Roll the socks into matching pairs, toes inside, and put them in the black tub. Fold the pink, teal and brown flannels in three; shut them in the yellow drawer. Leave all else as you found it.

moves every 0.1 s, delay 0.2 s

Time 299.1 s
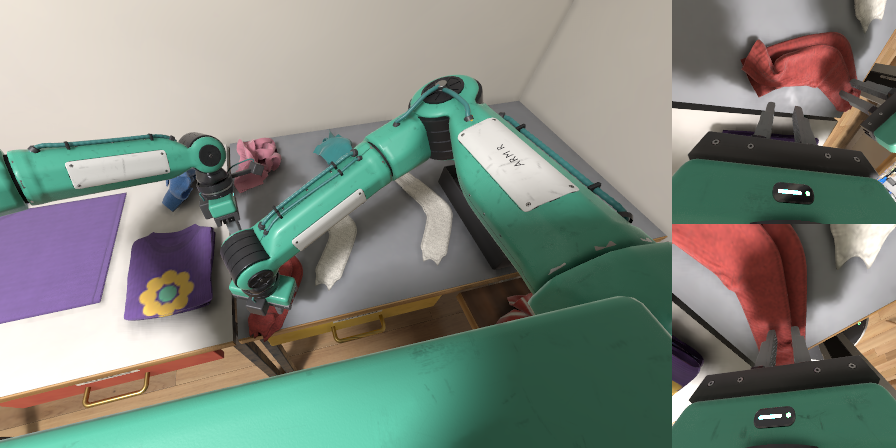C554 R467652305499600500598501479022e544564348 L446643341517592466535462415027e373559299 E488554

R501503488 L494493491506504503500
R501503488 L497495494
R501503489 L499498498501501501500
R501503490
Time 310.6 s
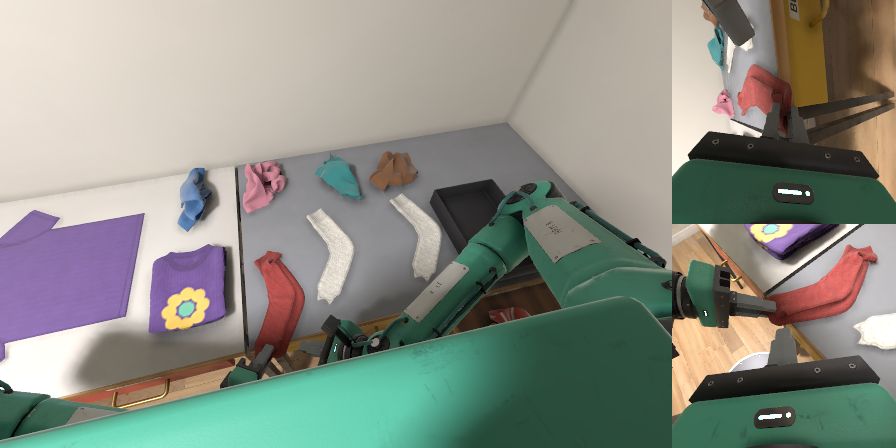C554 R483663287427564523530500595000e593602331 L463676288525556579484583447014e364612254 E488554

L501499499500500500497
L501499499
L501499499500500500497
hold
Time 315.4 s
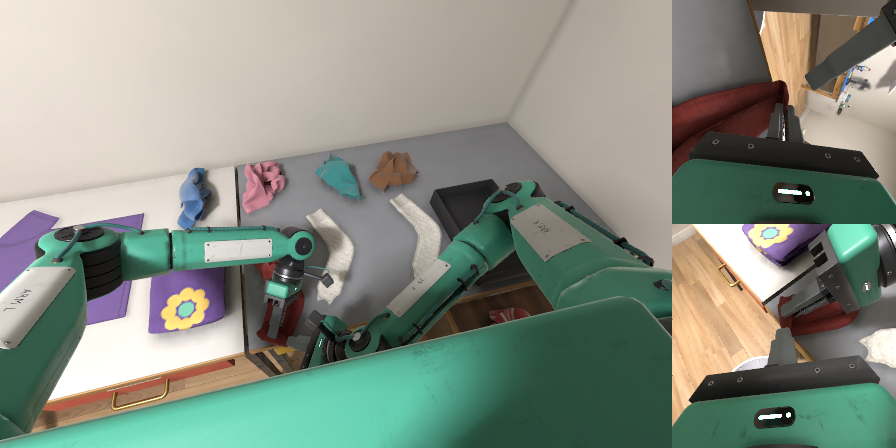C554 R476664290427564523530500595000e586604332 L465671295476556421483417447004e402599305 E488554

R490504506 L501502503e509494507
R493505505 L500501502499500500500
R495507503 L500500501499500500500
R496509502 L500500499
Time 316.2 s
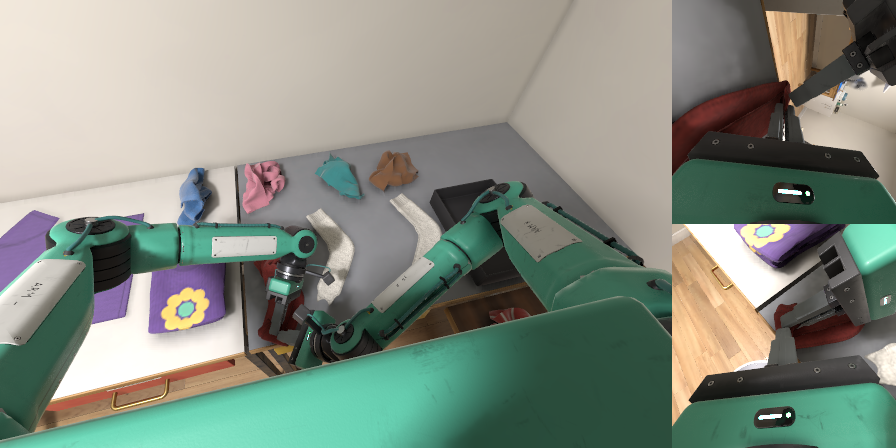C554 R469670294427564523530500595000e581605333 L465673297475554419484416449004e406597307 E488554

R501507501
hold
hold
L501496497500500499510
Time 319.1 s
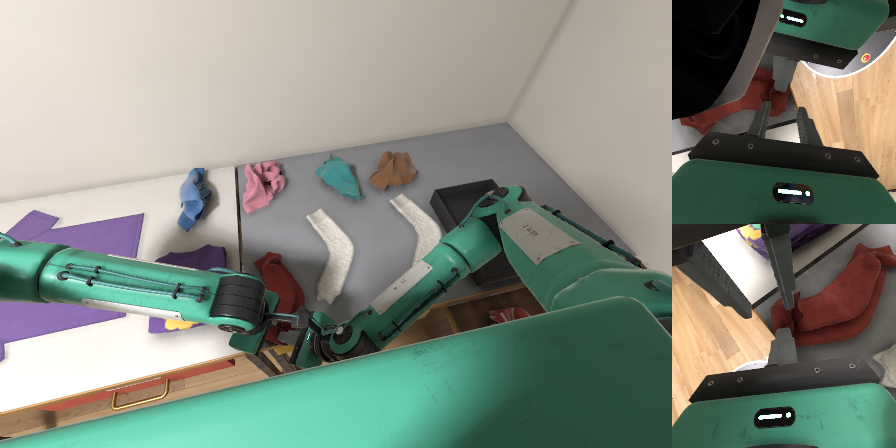C554 R469673295427564523530500595000e581606332 L464663294502600507470508405039e374582294 E488554

L498505493518500495500
L499506494518500495500
L499506496518500494500
L499505498518500494500
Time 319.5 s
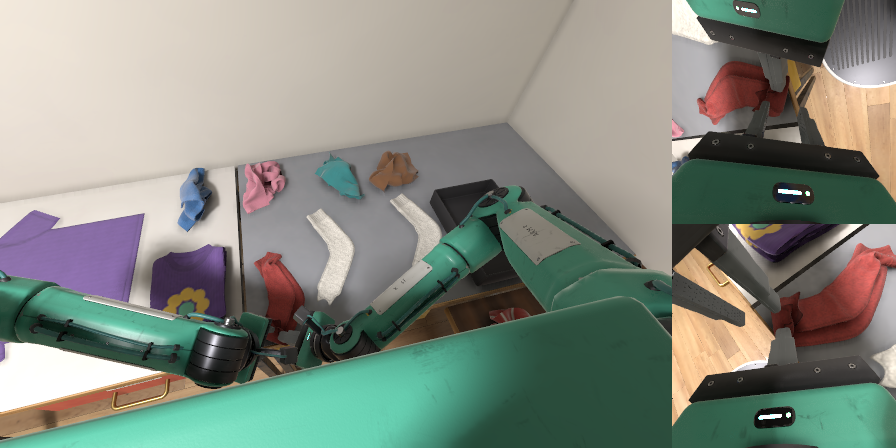C554 R469674295427564523530500595000e581606332 L463666291510594533472535410042e369590285 E488554

L500505499518500495500
L501506500517500495500e496520474
L501508501516500495500e494521469
L501509501516500496500e496520471
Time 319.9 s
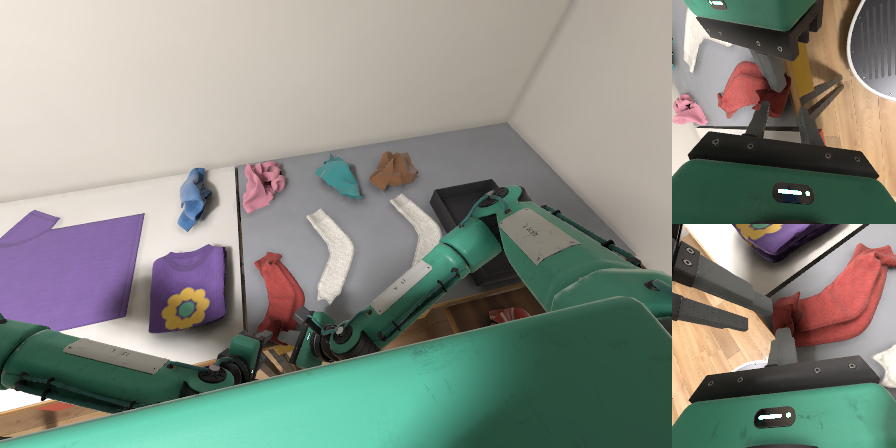C554 R469674295427564523530500595000e582606332 L462668290518581556476559423042e365598274 E488554

L502509502516500495500
L502508503515500495500e501515479
L502505502510500497500e500511485
L501501500
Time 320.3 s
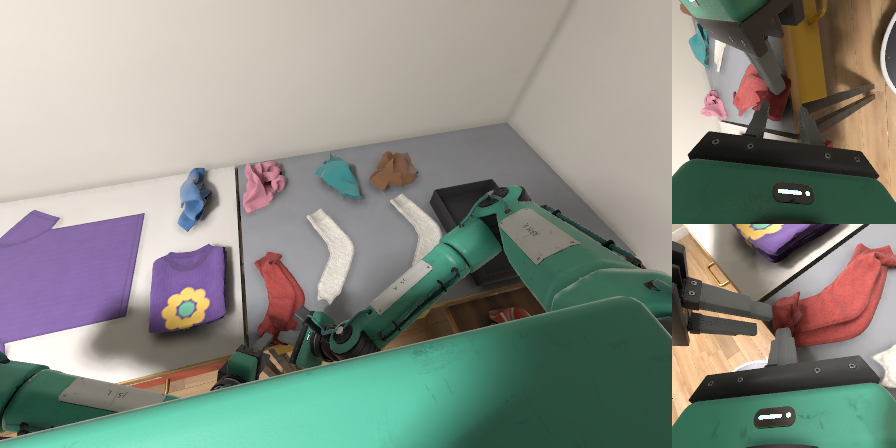C554 R469674295427564523530500595000e582606333 L463672291523564573481576438042e364607263 E488554

hold
hold
L501498502498500501496
L501496504496500502500
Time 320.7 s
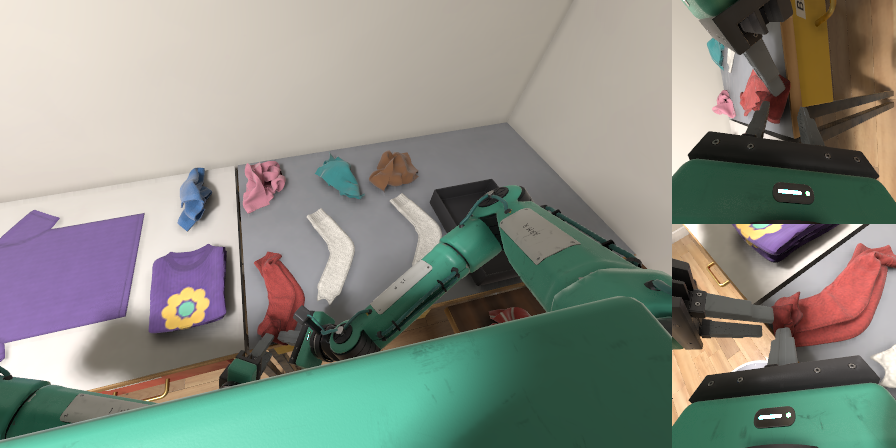C554 R469673295427564523530500595000e581606333 L463674291525557578483582445042e364610259 E488554

L501495506496500502495
L501495506496500501495
L501497507497500501495
L502499507498500501495
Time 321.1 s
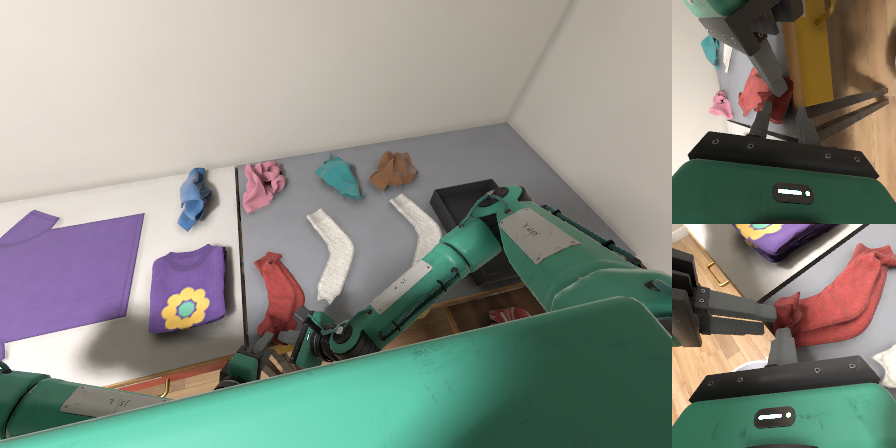C554 R469673295427564523530500595000e581606333 L463673292523561575482579442036e364608261 E488554

L502500508
L503501510500500500495
L504502512
L504502508500500500495
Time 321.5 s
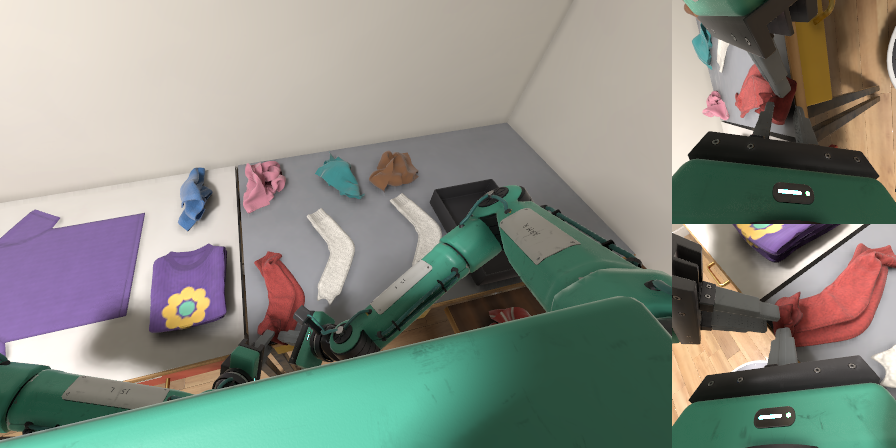C554 R469673296427564523530500595000e582606333 L463672294523565572481576438030e364607263 E488554

L502502505500500500500
L501501502500500500495
L501502501
L502502501499501501495
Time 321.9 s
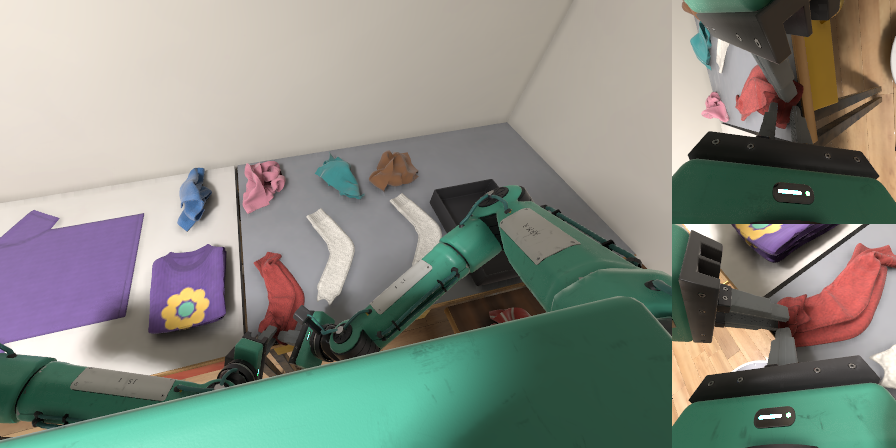C554 R469673295427564523530500595000e581606332 L464673297522566572481575437020e365607264 E488554

L502502501
L501501501499500500497
hold
L501500500500500500497
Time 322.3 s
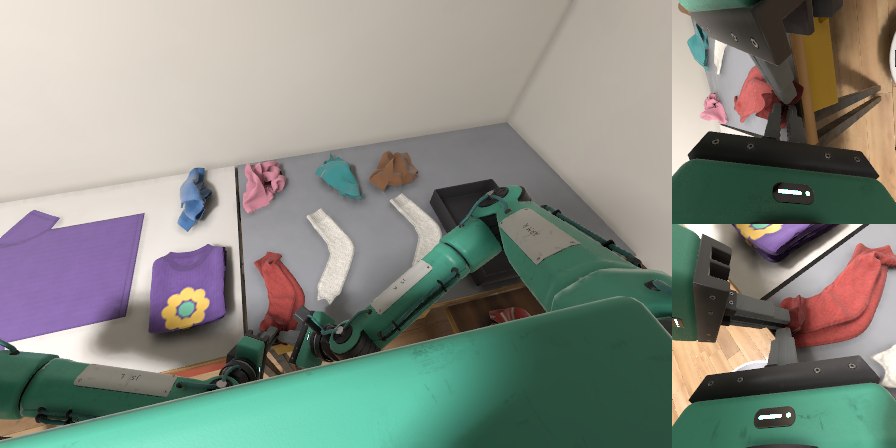C554 R469673295427564523530500595000e581606332 L465674298522567571480574436010e365607266 E488554

hold
hold
hold
R502495498
R505491497 L500500499500500500505
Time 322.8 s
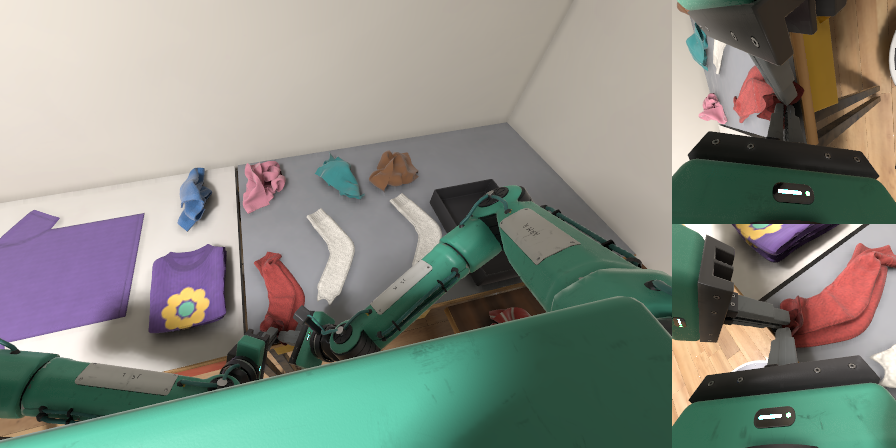C554 R469673295427564523530500595000e581606332 L465675298522567571480574436004e365607266 E488554

R507489497
R507489498e504491504
R508489499 L501499500
R509490500
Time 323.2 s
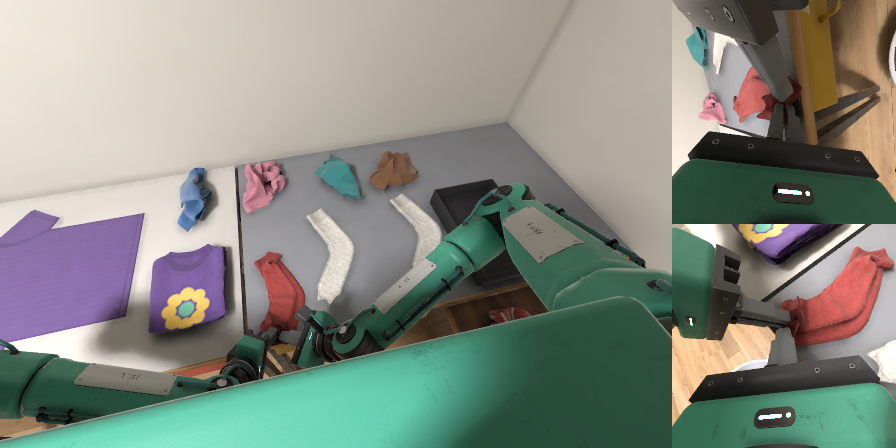C554 R471671295427564523530500595000e583605333 L464675298522567571480574436004e365607265 E488554

R511491500
R513491500
R515491501
R516491502
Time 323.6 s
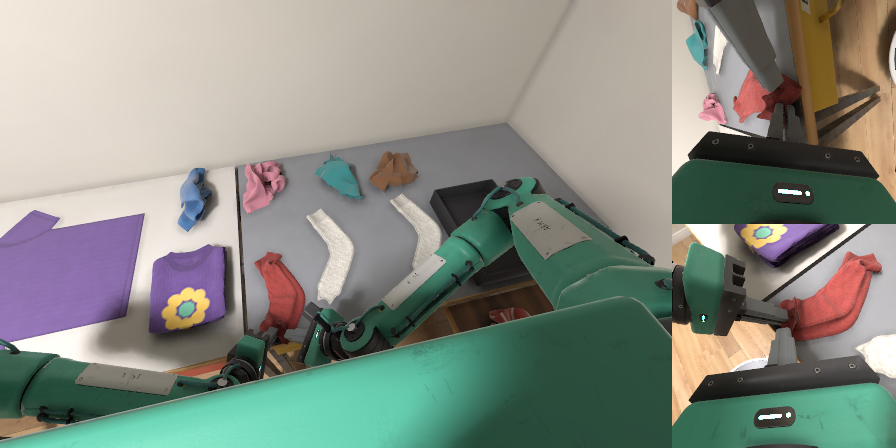C554 R475667295427564523530500595000e587602334 L465675298522567571480574436004e365607266 E488554

R517491502e517487501
R516492503
R510495502
R504498500
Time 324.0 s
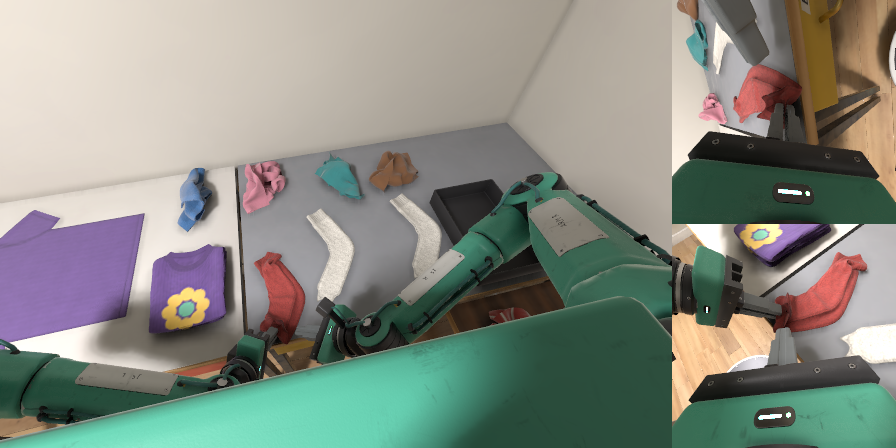C554 R481663296427564523530500595000e594598333 L464675298522567571480574436004e365607266 E488554

hold
hold
L500498499493500502500
R500499500 L500497499486500505500e503487521
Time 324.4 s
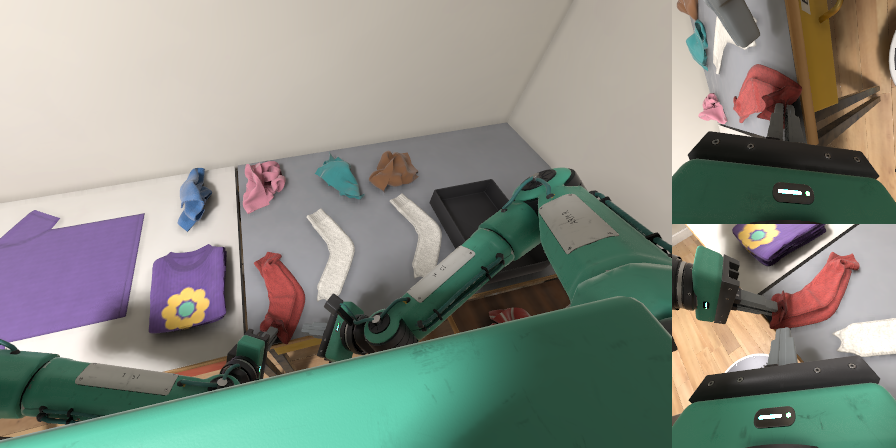C554 R484662296427564523530500595000e597596333 L464675298522567571480574436004e365607266 E488554

R501499501 L501496500483500506500
R501499502 L501495500482500506500
R501499501 L501495499482500505500
R501499501 L501495498482500505500
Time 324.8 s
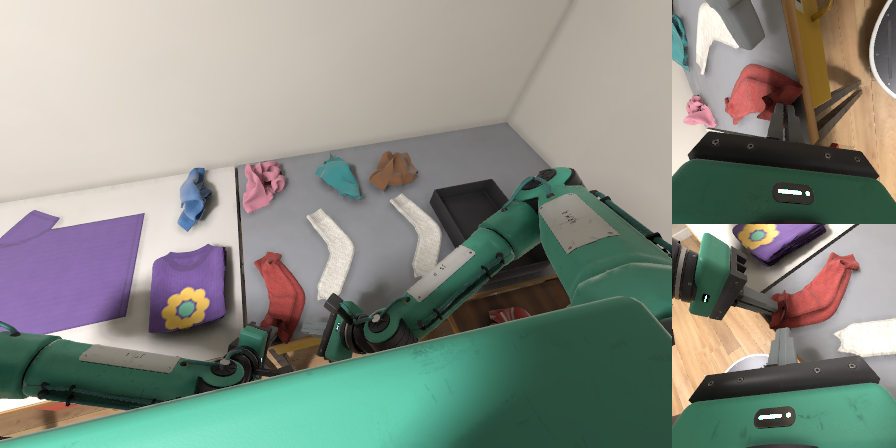C554 R484662297427564523530500595000e597596333 L464674299518578559477562425004e366603272 E488554

L501496499483500505500
R501499501 L501496499482500506500e510481526
L500496499482500506500e511480526
R501499501 L501496499481500506500
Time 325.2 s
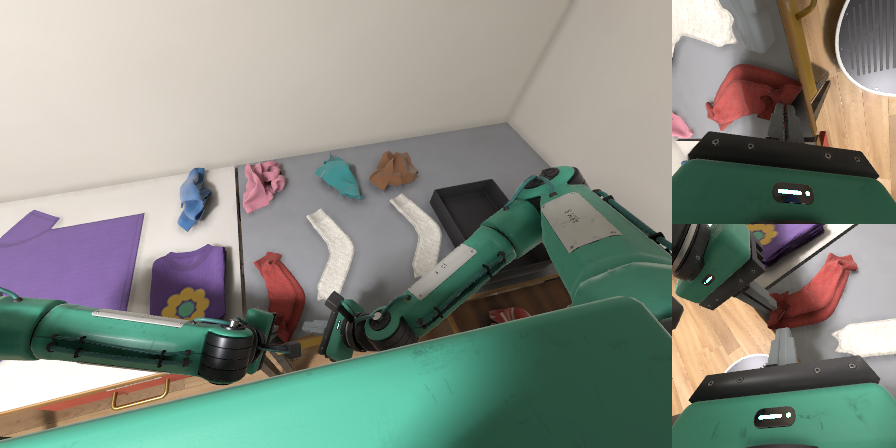C554 R484661297427564523530500595000e598595333 L465672299512592537473539412004e369596282 E488554

R500499501 L501496499481500506500
R500499501 L501495500481500506500
L501496500482500505500
R501499500 L501496500482500505500
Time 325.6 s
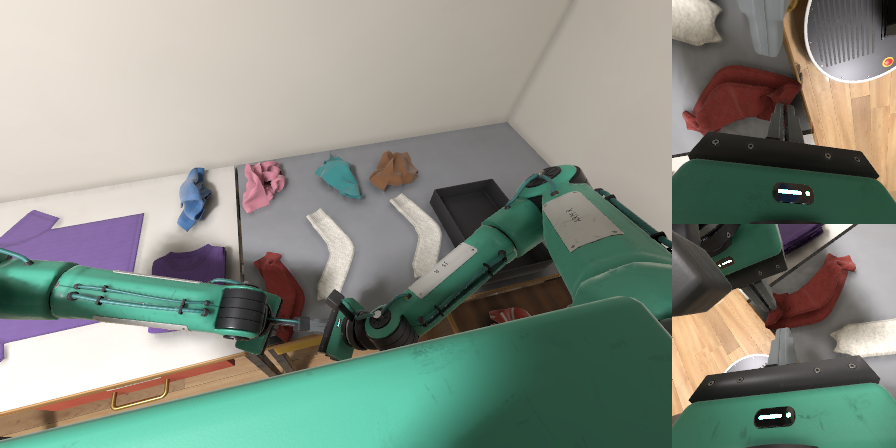C554 R484661298427564523530500595000e598595333 L465670299503599511470511405004e374589292 E488554

R501499501 L501496500481500506500
R501499501 L501496500481500506500
R501499501 L501497500482500505500
L501497500482500505500
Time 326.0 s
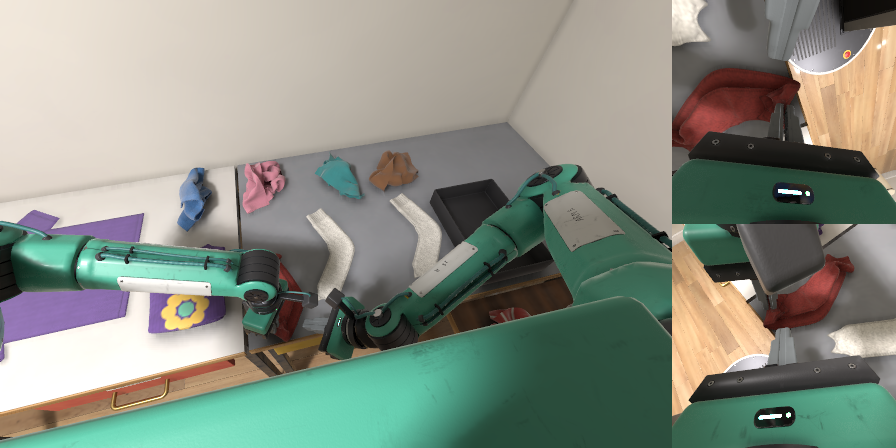C554 R484661299427564523530500595000e598594333 L465669299495598484471483406004e380585298 E488554

R500499500 L501497501482500506500
R500499501 L500498501482500506500
L501498501482500506500
R501500501 L501498502482500506500
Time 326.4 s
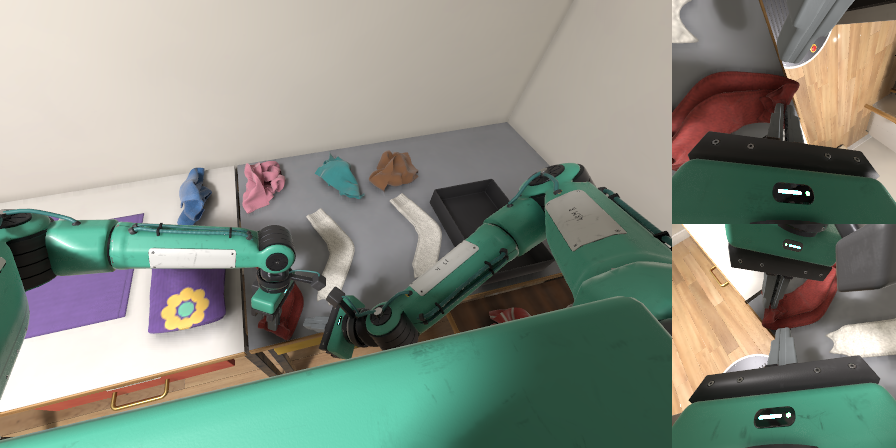C554 R485661299427564523530500595000e599594333 L465667300487590458473456414004e388586303 E488554

R501499501 L501498503482500506500
R500499501 L501499502483500505500
R500499500 L501499502483500505500e525508508
R500499500 L500499502484500505500e526503510
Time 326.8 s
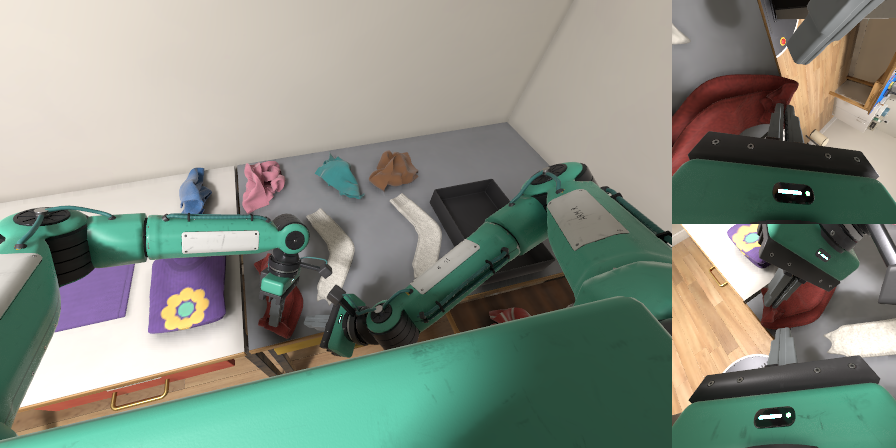C554 R485661300427564523530500595000e599593333 L466667301480573435478432430004e397590307 E488554

R500499500 L500498502490500504500
hold
hold
hold
